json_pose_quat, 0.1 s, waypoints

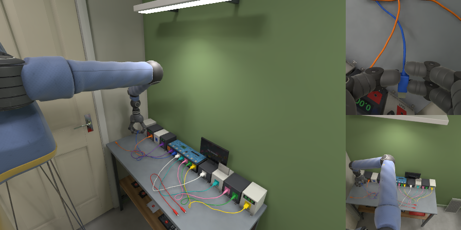R 778 136 91, 0 0 -100, -50 87 0, 6, tips 0 -15 158, 15 11 159, -15 15 159. Base. Camera 37 -882 814, 69 60 -41, 66 -75 1
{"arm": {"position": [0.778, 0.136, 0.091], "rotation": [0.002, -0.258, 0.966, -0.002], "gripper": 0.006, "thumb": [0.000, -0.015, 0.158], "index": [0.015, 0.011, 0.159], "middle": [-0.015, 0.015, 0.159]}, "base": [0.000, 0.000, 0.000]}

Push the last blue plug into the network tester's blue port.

{"arm": {"position": [0.772, 0.054, 0.085], "rotation": [-0.009, -0.046, 0.999, 0.002], "gripper": 0.000, "thumb": [0.000, 0.004, 0.145], "index": [0.015, -0.003, 0.151], "middle": [-0.015, -0.001, 0.150]}}
